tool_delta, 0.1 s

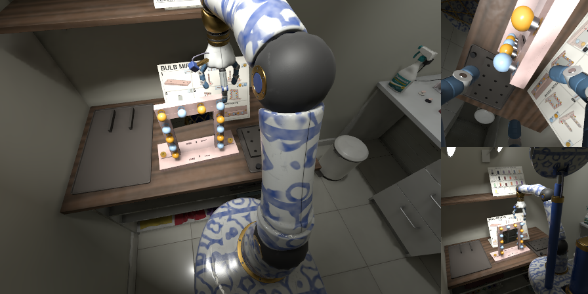R 3 405 518, 5 100 0, -17 1 99, 91, tips 0 -53 147, 46 26 147, -46 27 147. Base. Head -10 55. Camera 756, 0 82 57, 100 0 0

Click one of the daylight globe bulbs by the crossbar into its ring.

R500499507498506510501t500500500i500500500m500500500 E500500
